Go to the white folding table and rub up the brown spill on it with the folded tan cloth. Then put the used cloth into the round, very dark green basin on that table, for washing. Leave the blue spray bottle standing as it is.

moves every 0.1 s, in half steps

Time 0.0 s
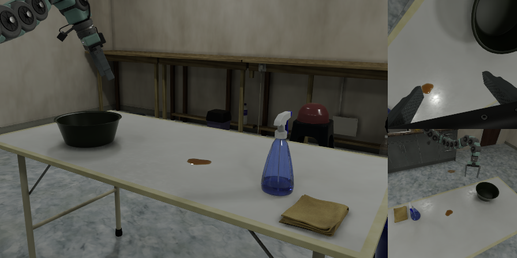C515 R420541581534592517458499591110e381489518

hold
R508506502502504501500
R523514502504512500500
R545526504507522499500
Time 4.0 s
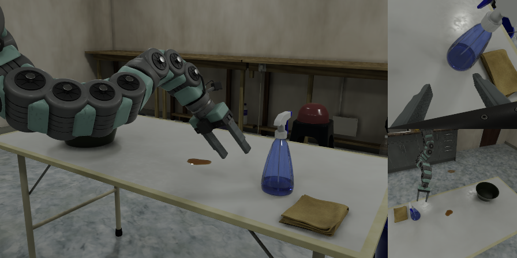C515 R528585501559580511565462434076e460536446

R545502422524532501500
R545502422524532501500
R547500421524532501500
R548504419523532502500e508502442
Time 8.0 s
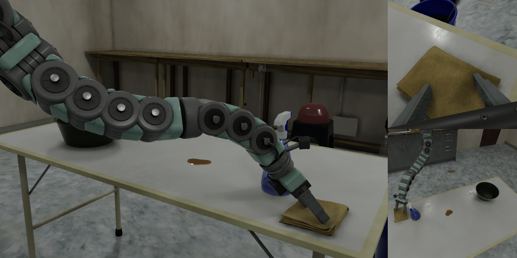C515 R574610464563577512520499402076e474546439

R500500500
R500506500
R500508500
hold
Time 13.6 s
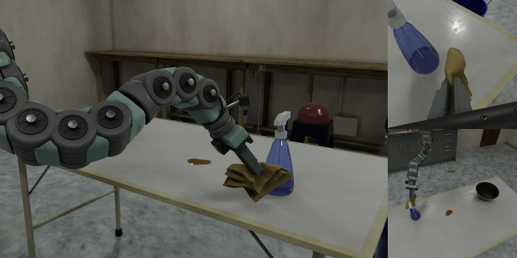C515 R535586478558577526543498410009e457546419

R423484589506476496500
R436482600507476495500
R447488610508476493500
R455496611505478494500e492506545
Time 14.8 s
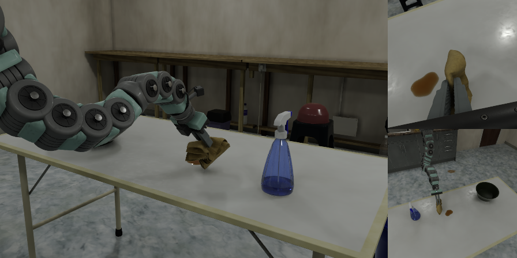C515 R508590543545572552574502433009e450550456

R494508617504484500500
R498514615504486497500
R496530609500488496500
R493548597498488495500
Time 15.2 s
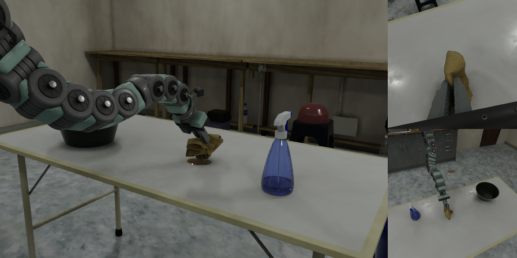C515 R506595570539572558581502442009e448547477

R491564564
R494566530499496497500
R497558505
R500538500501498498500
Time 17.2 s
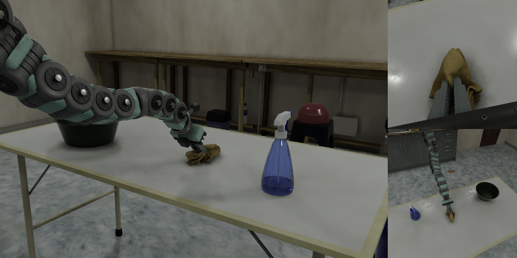C515 R504608577540571559583500444009e444549488

R452508499
R439510484
R447512459
R464510440
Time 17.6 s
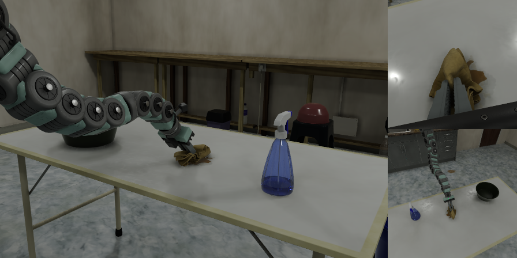C515 R493608573540571559583500444009e439554481

R491512431
R515512432
R541512442
R558512455
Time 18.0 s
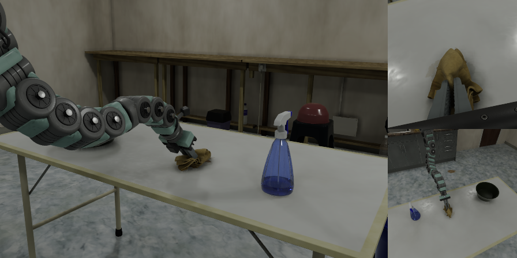C515 R497609561539571559583501445009e441558469

R569510478
R571508501
R563510526
R544508546
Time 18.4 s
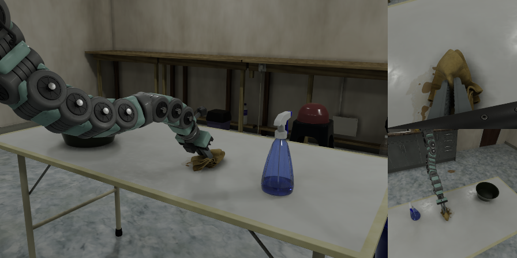C515 R510609564539571559583501445009e448553474

R520508559
R496508563
R469508558
R450508549
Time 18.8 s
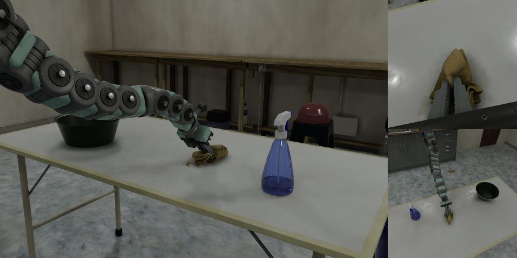C515 R509608577539571559583500444009e447547489

R437510525
R431510500
R432514476
R445510458
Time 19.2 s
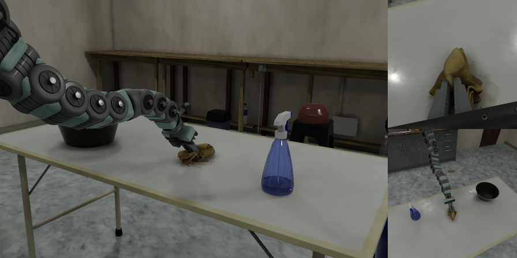C515 R496609577540570559583500444009e440551486

R464512438
R486512429
R513512428
R533514436
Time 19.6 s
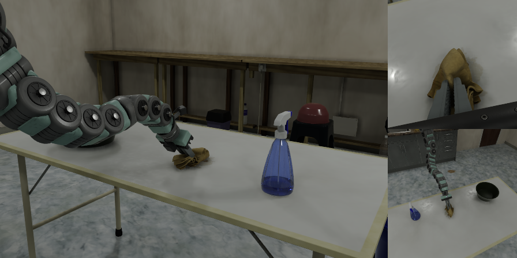C515 R494609564539570559583500444009e440557472

R554512453
R565512472
R572510495
R565510516
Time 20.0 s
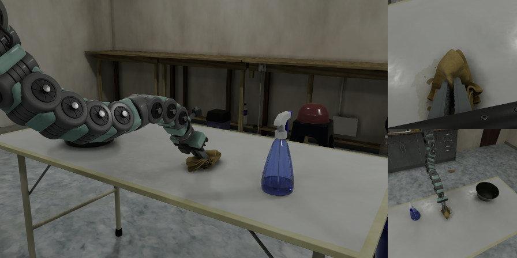C515 R507609562539571559583501445009e447555470

R550508540
R529508554
R499510562
R474510558
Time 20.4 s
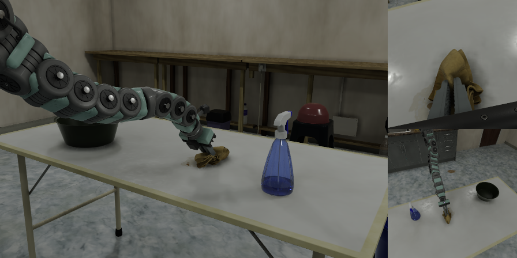C515 R511609573539571559583500444009e449548485

R450508547
R437510525
R430510497
R438512472
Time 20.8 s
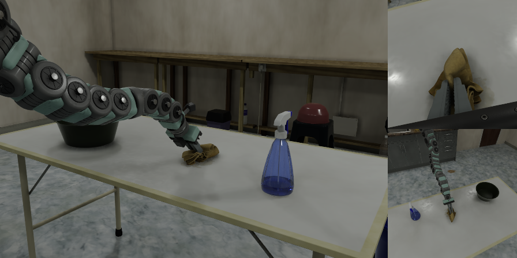C515 R499608577540571559583500444009e442549488

R453512450
R475512437
R505514431
R532512440
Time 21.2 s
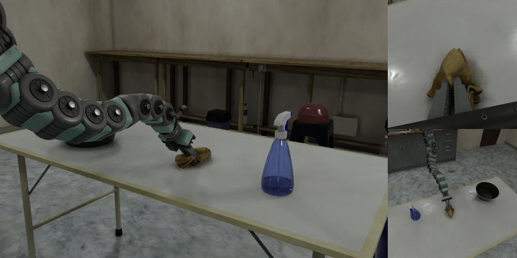C515 R495609568539570559583500444009e441555474

R553512459
R563512484
R558510517
R538510541
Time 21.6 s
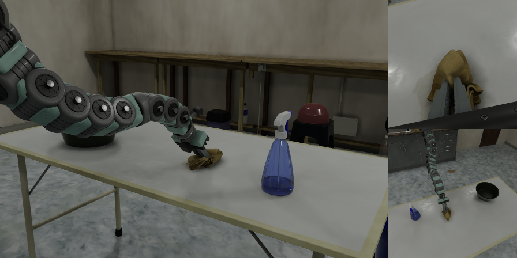C515 R507609566539571559583501445009e447553475

R502508555
R476500549
R473478529
R483452512500498500500
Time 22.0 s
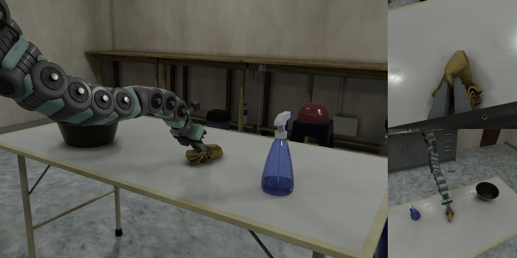C515 R504605575539571558583500444009e445548485

R491432505
R492418507502496501500
R489414508
R488410510500496500500
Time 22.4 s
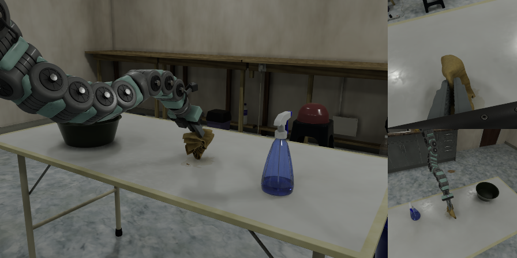C515 R502589575538571559584500446009e446544483

R484412510500496500500
R483410512500496500500
R484410510500496500500
R484414510499496502500
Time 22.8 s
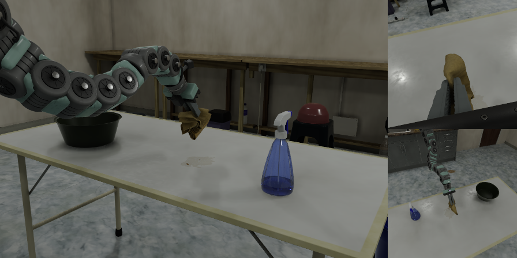C515 R498571578537571560585500448009e448536485

R487432509499496502500
R490450506
R495474502
hold
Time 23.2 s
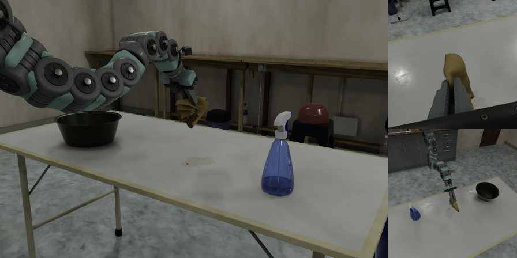C515 R496562579536571560586500449009e449530487

hold
R502498501
hold
hold
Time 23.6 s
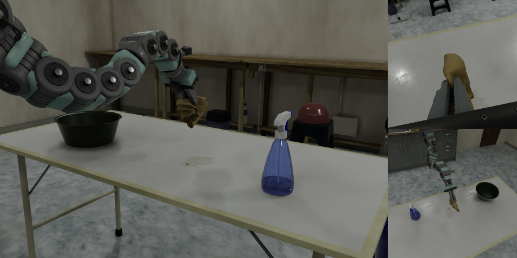C515 R496562579536571560586500449009e449530487

hold
hold
R500500500500498500500
hold
